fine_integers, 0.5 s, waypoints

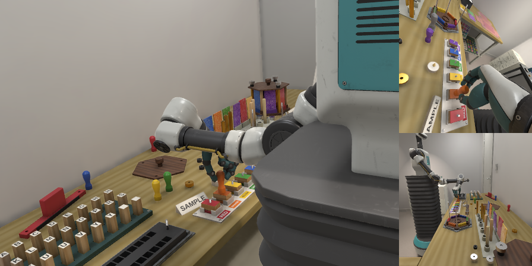R 463 -290 83, 0 1 -100, -48 -88 -1, 19, tips 14 29 124, 23 64 125, 5 62 125, -10 41 56, -22 42 51. Base. Camera -100 548 546, 56 -76 -32, -82 -56 -10
46301,-28995,8288,-30364,7816,13,1898,1412,2890,12384,2344,6370,12464,548,6205,12496,-981,4144,5630,-2184,4188,5085,0,0,0

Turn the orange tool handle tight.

46114,-28909,8332,-29888,-9464,10,3221,1459,2279,12386,2344,7129,12467,599,7043,12512,-977,4016,6371,-2145,3979,5688,2,6,0
